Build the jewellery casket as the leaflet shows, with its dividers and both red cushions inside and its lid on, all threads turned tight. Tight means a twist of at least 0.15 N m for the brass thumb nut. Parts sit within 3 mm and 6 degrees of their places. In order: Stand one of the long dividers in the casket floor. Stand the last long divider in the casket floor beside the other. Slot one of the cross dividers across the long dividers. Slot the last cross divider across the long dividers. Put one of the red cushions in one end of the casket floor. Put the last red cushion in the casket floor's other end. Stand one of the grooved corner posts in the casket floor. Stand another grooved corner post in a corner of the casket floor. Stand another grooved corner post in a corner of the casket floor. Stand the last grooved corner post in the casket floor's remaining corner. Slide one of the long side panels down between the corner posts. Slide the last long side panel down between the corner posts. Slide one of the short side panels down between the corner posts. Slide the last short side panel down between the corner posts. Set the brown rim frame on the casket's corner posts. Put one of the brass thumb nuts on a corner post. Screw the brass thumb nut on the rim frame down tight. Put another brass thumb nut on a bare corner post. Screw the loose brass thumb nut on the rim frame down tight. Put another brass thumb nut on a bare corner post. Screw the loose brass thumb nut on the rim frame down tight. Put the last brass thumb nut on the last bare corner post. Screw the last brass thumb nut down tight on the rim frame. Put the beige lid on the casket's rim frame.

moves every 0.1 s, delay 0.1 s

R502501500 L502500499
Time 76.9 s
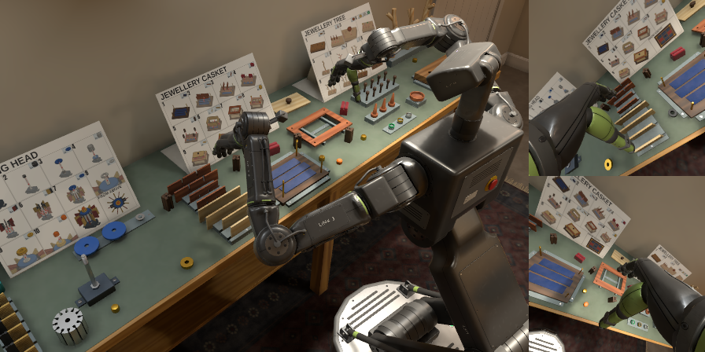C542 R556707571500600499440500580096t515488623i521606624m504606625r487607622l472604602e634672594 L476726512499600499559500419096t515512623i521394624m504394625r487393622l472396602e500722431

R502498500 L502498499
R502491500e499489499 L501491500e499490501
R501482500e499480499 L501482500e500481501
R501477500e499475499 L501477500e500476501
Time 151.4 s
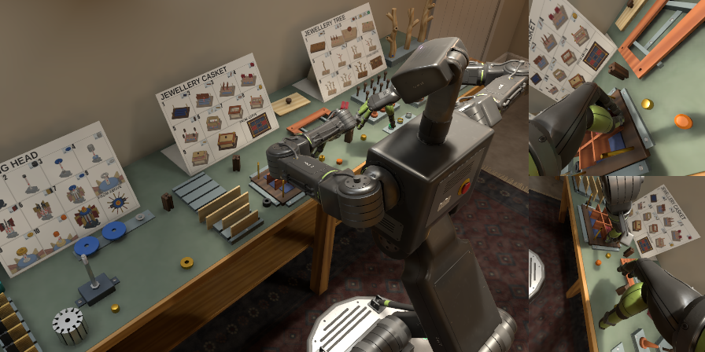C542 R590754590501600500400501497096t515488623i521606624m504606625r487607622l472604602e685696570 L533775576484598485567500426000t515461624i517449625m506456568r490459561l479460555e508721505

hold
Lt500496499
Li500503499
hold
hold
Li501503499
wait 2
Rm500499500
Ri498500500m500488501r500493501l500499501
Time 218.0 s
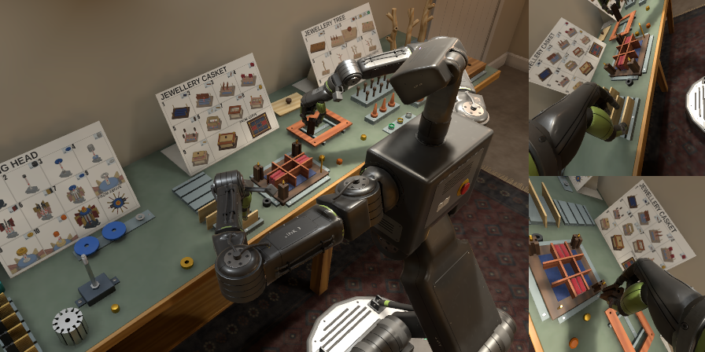C542 R535744579500600500405500532010t515528624i515561626m507545563r490543556l478542551e631688593 L480754491501600500486500401018t515476624i515430626m507457574r490460566l478461560e483699394

R513501473499518499500
R512501474499519499500
R512501474500519500500
R512503475500518500500
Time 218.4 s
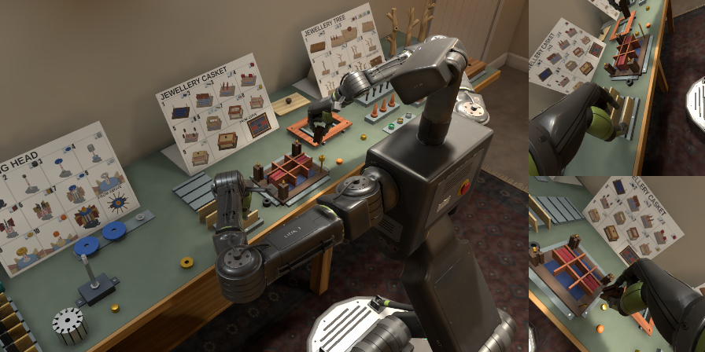C542 R540744566500600500420500559010t515528624i515561626m507545563r490543556l478542551e627687593 L480754491500600500486500401018t515476624i515430626m507457574r490460566l478461560e483699394

R510508480500517500500
R507513486500514500500
R505515493499510499500
R503514498499506499500
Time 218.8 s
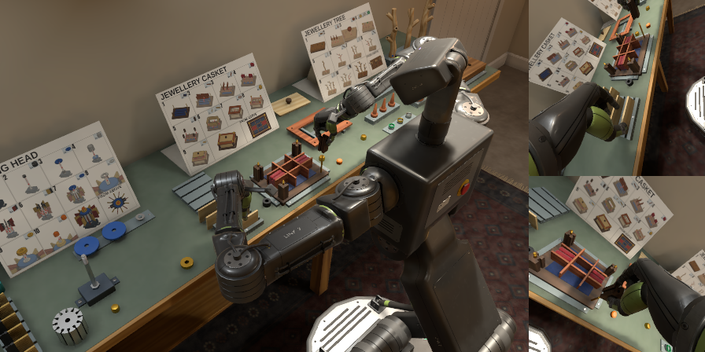C542 R543748561500600500431500573010t515528624i515561626m507545563r490543556l478542551e619688593 L480754491500600500486500401018t515476624i515430626m507457574r490460566l478461560e483699394

hold
R501503500
hold
hold
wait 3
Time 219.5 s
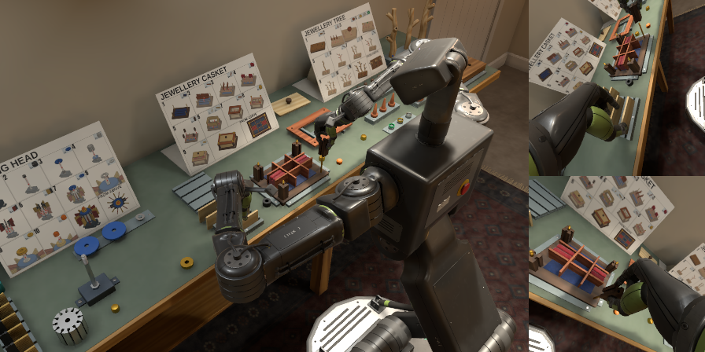C542 R543750561501600499433501574010t515528624i515561626m507545563r490543556l478542551e618690593 L480754491500600500486500401018t515476624i515430626m507457574r490460566l478461560e483699394

R501502501500502499500
R499504501500504498500
R498505501500504497500e489496498
R499505501500503497500e491495498
R500504501
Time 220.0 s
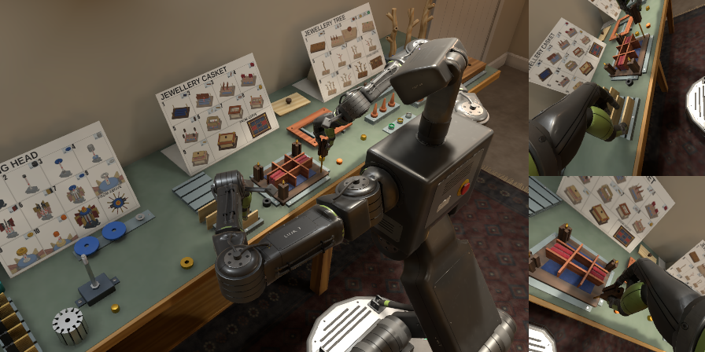C542 R542752562505600499437504577010t515528624i515561626m507545563r490543556l478542551e614689592 L480754491500600500486500401018t515476624i515430626m507457574r490460566l478461560e483699394

R501505500
R502506500
R502506500
R501505500
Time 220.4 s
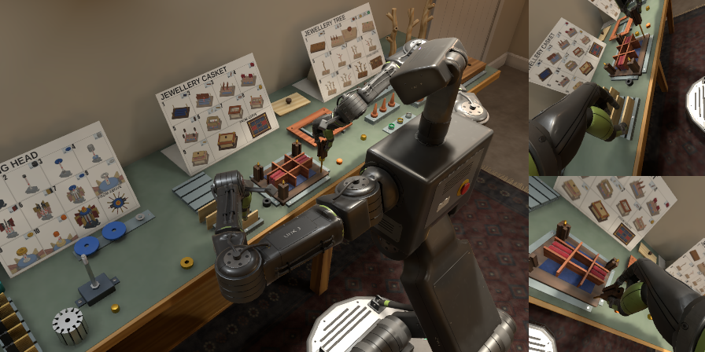C542 R542753562505600499437504577010t515528624i515561626m507545563r490543556l478542551e614690592 L480754491500600500486500401018t515476624i515430626m507457574r490460566l478461560e483699394

R501503500
hold
hold
hold
hold
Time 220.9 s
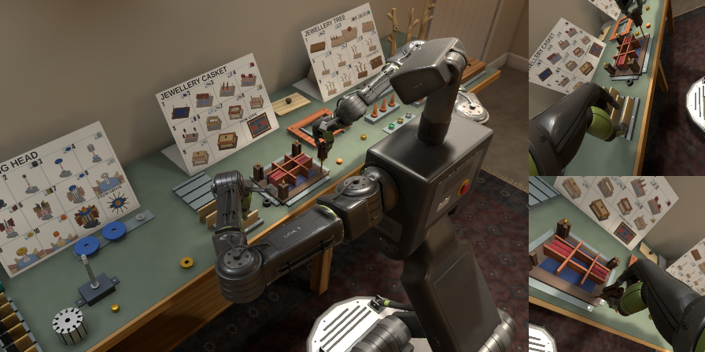C542 R542754562505600499437504577010t515528624i515561626m507545563r490543556l478542551e614690592 L480754491500600500486500401018t515476624i515430626m507457574r490460566l478461560e483699394

R501501500
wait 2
R501509500
R502518500
R502525500
R502526500
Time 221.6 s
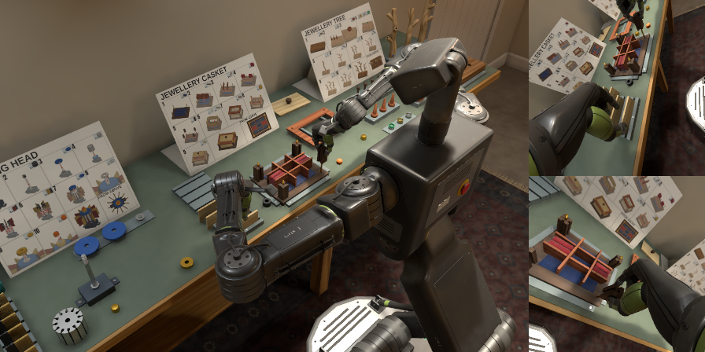C542 R542762562505600499437504577010t515528624i515561625m507545563r490543556l478542551e613694592 L480754491500600500486500401018t515476624i515430626m507457574r490460566l478461560e483699394

R502525500e497510500
R502522500
R502516500
R502511500
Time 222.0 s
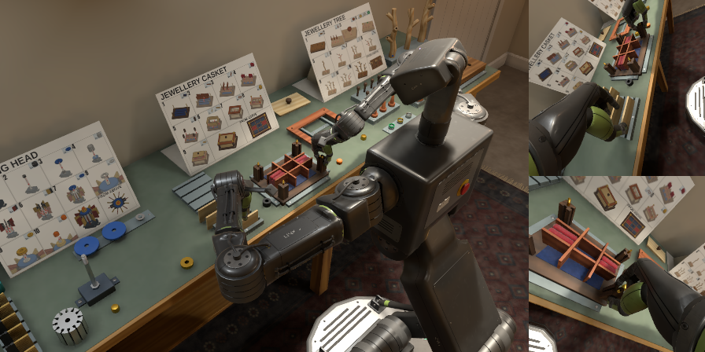C542 R542769562505600499437504577010t515528624i516561625m507545563r490543556l478542551e612699592 L480754491500600500486500401018t515476624i515430626m507457574r490460566l478461560e483699394

hold
R501502500
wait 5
Rt501506499i501495499
Rt500499500i500499500
Rt500498500i500502500
Rt500496500i500504500
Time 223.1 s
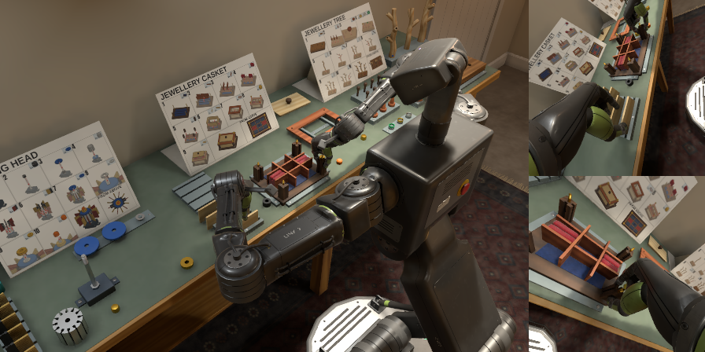C542 R542770562505600499437504577013t515526624i516562626m507545563r490543556l478542551e612700592 L480754491500600500486500401018t515476624i515430626m507457574r490460566l478461560e483699394

Rt500495500i500509500m500500502r500499502l500499501
Rm500498506r500498505l500500503
Rt500501500i499505500m500500506r500499504l500499503
Rt500502500i500501500m500500506r500498506l501498506
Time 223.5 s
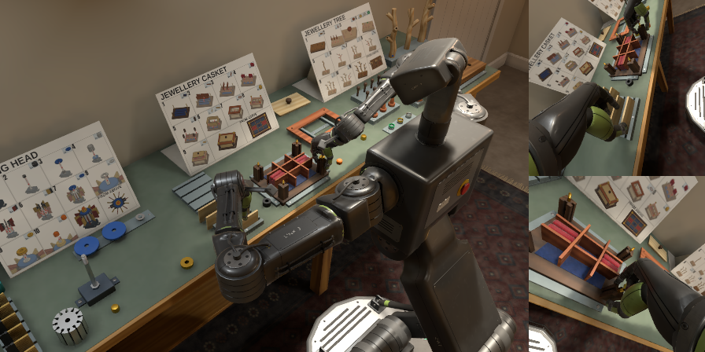C542 R542771562505600499437504577020t515522624i515570626m507544568r490542560l478541554e612700592 L480754491500600500486500401018t515476624i515430626m507457574r490460566l478461560e483699394

Rm499500506r500499505
Rm499499504r500499504l500500503
Rm500499503r500500502l500500502
Rr500500502
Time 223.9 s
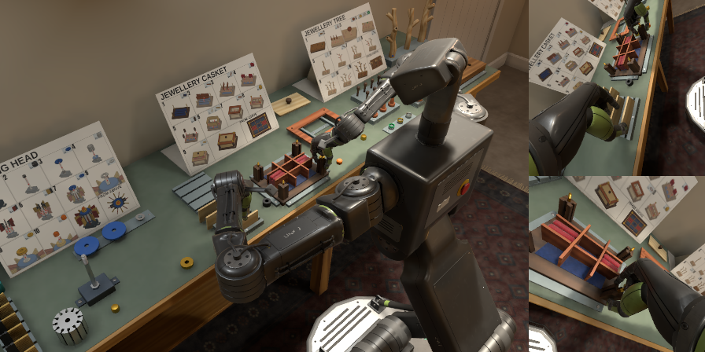C542 R542771562505600499437504577018t515524624i516570626m506543574r490540566l478539559e612700592 L480754491500600500486500401018t515476624i515430626m507457574r490460566l478461560e483699394

Rm500500501
Lt500501500i500498500
Lt500508502i501490502m499499509
Lt500521502i501478501m498486534
Lt500529500i505472499m498458547
Lt500526497i507477497m500446538
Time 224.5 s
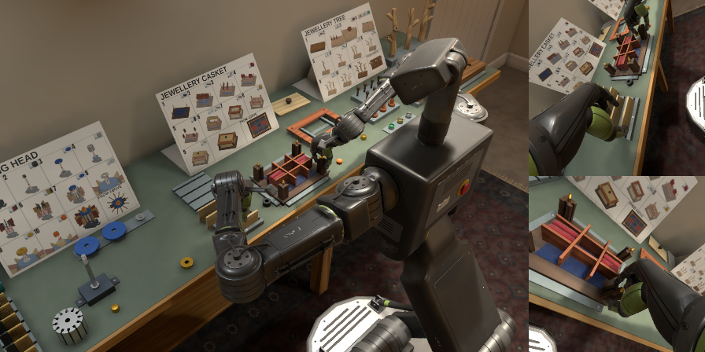C542 R542771562505600499437504577018t515524624i516570626m506543574r490540566l478539559e612700592 L480754491500600500486500401043t515490626i516413627m505452599r490460566l478461560e483699394

Lt500517497i506486498m502456516
Li504494499m502474502
Lm501488499
hold
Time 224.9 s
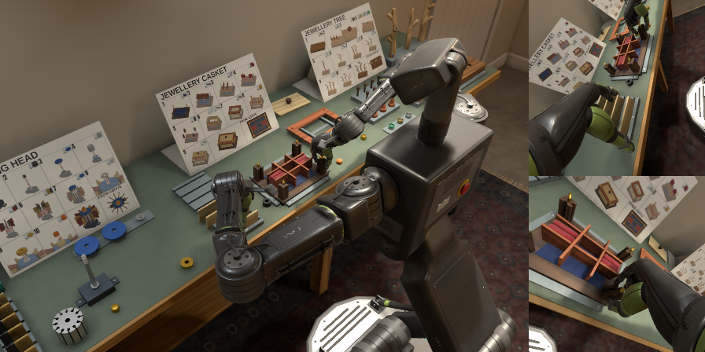C542 R542771562505600499437504577018t515524624i516570626m506543574r490540566l478539559e612700592 L480754491500600500486500401096t515512623i523395624m506397625r490460566l478461560e483699394

R501496500 L498501504t500487501i500511501m500512500
R501486500 L493503511t500483501i500515501m500513500
R501476500500496501500 L490504516500496500500t500485501i500513500m500512500
R501469500500490501500 L489503516500490500500t500487500i500511500m500512500
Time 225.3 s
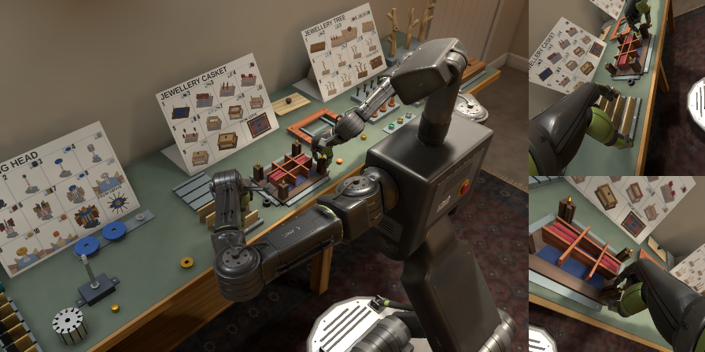C542 R542765562504600499435503576018t515524624i516570626m506543574r490540566l478539559e613697592 L477755495501600500488500401073t515497624i524409625m506407625r490460566l478461560e481700397

R506467502500485501500e524475502 L490503515500485500500t500486500i500512500m500512500
R513469506500483501500e536476502 L490503515500483501500t500487500i500512500m500512500
R522478511500482501500e549485501 L490503516500482501500t500489500i500511500m500512500
R531490515499482501500e561497498 L490503517500482501500t500501500i500501500m500502500
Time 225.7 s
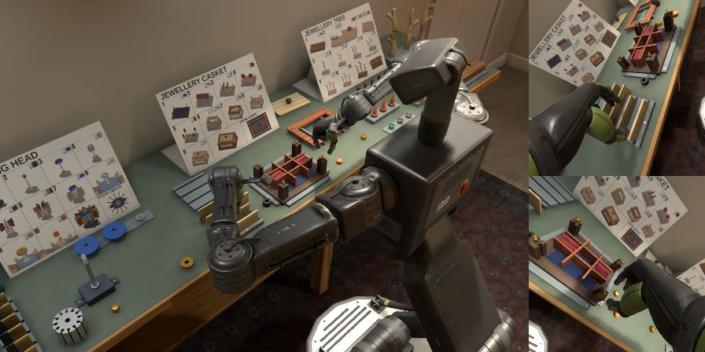C542 R545753564503600500421503561018t515524624i516570626m506543574r490540566l478539559e628689593 L472756501501600500509500400047t515483624i524422625m506420625r490460566l478461560e478702403

R536499519499482501500e568502493 L490504517500482500500t501500500i500501500m500501500r500500499l501500499
R538502520500482501500e567504487 L489504516500482500500t500498500i500505500m500505500r500500501l501500500
R538501520500482501500 L489503515500482501500i500505500m500505500
R538501520500482501500 L489504515500482501500t500496500i500505500m500505500r500500501
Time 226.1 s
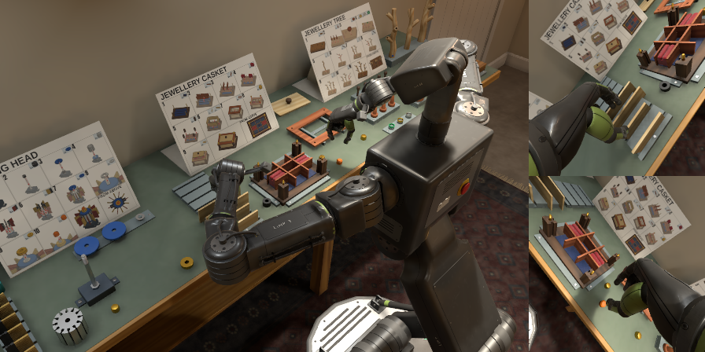C542 R560752572502600500407502537018t515524624i516570626m506543574r490540566l478539559e657691588 L467757508501600500536500407039t515481624i524427626m506426625r490460566l479461560e474704410

R537502520500482501500 L489505515500482500500i500501500m500501500r500500499l500500499
R537501520500482501500 L488503516500482500500t500498500i500501500
R535501518501483501500 L489503515500484501500i500502500m500501500
R531501516501485501500 L491503513500486501500t500498500m500502500
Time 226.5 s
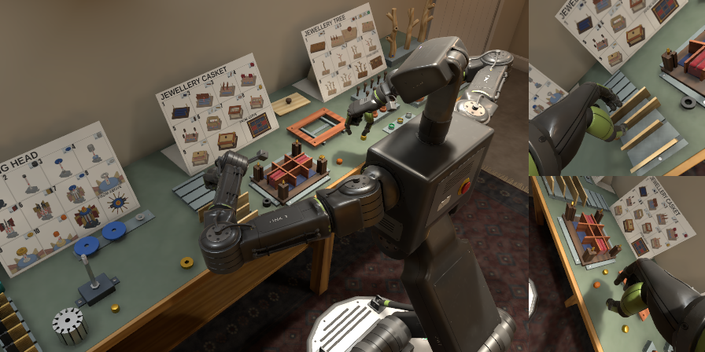C542 R578752581500600500400500509018t515524624i516570626m506543574r490540566l478539559e677695577 L461758516500600500561500421033t515478624i524430626m506429625r490460565l479461559e471707420

R524503512500488500500 L492503510500488500500t500499500i500500499m500501500r500500501l500500501
R515507507500492500500 L493503508500492500500i500499500
R508508503 L495503506500496501500
hold
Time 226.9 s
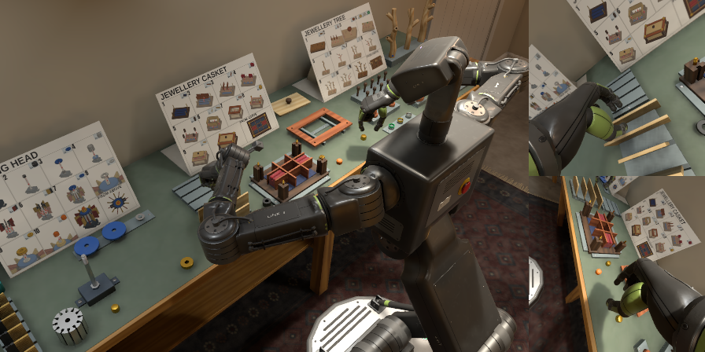C542 R584753585499600500400499497018t515524624i516570626m506543574r490540566l478539559e682697573 L458759520500600500571500429032t515477624i524430625m506430625r490460566l479461560e470709425

L500501500500500500500
hold
hold
L501500499
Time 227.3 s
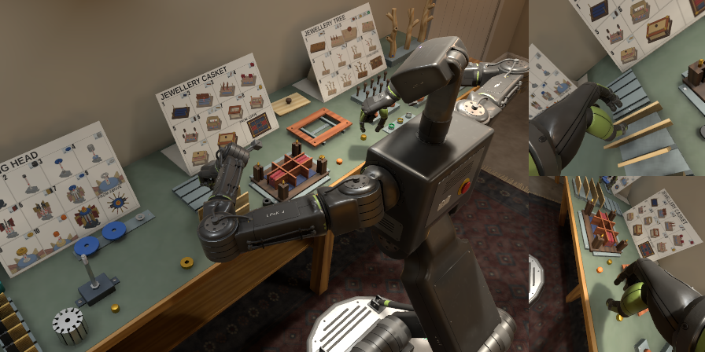C542 R585754585499600500400499497018t515524624i516570626m506543574r490540566l478539559e682697573 L458759520500600500571500430032t515477624i524430625m506430625r490460566l479461560e470709426

hold
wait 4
R499501498
hold
hold
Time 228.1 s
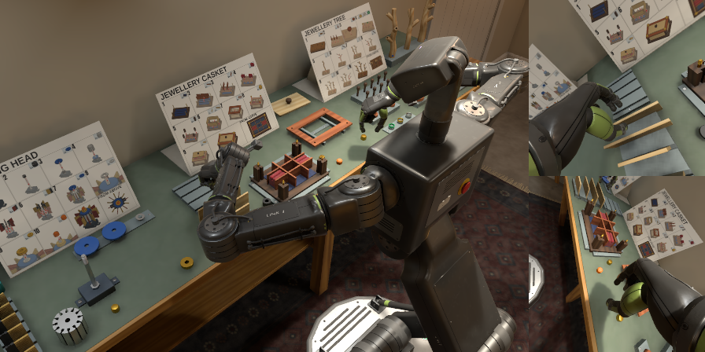C542 R584754585499600500400499497018t515524624i516570626m506543574r490540566l478539559e682697573 L458759520500600500571500430032t515477624i524430625m506430625r490460566l479461560e470709426

hold
L499505499t500495500i500505500m500505500
L498511499
L498515499t500495500i500506500m500505500
L499517499t500495500i500506500m500505500
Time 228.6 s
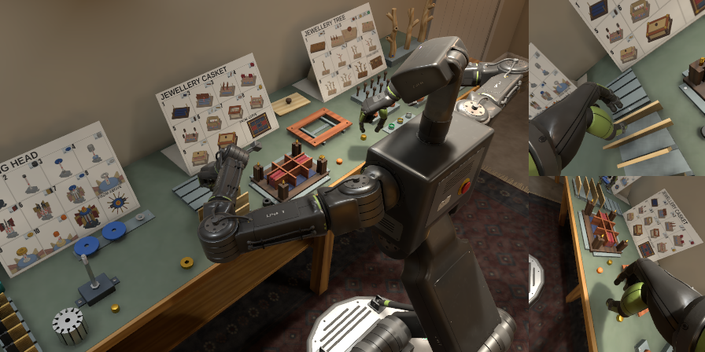C542 R584754585499600500400499497018t515524624i516570626m506543574r490540566l478539559e682697573 L457762520500600500571500430024t515473624i524434626m506434625r490460566l479461560e471710426

L499517499i500506500m500505500
L500516499t500496500i500506500m500505500
L501512499t500495500i500506500m500505500
L501508499i500506500m500505500
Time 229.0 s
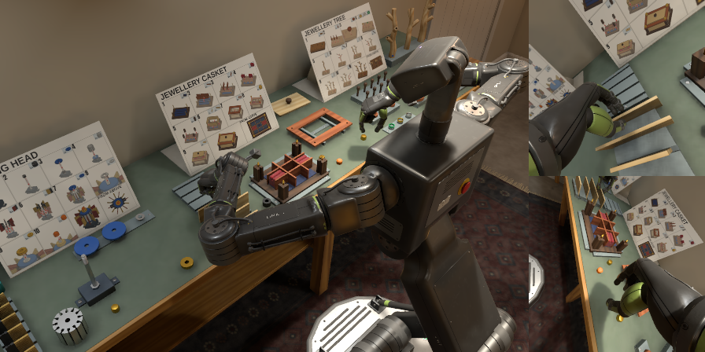C542 R584754585499600500400499497018t515524624i516570626m506543574r490540566l478539559e682697573 L457769520500600500571500430011t516467625i524442626m506441625r490460566l479461560e471713426

L500505499t499495500i500506500m500505500
Lt499495500i500506500m500505500
Lt500499500i500503500m500505500
Lt500497499i499503499m500501499r500499499l500500499
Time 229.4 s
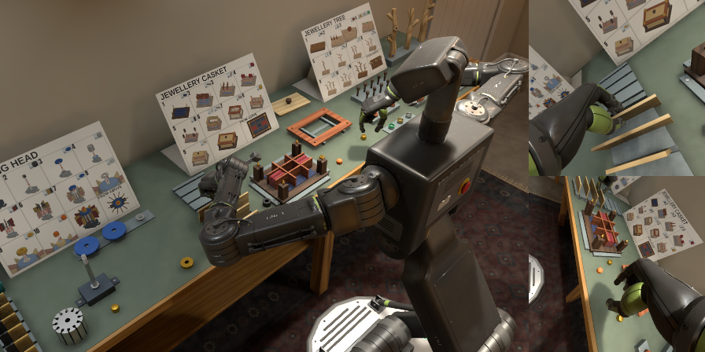C542 R585754585499600500400499497018t515524624i516570626m506543574r490540566l478539559e682697573 L457770520500600500571500430003t515464625i524446627m506445626r490460566l479461560e471713426

Lr500499498
L500499500i500500499l500500498
L500490499e498492499
L500478499e497486498
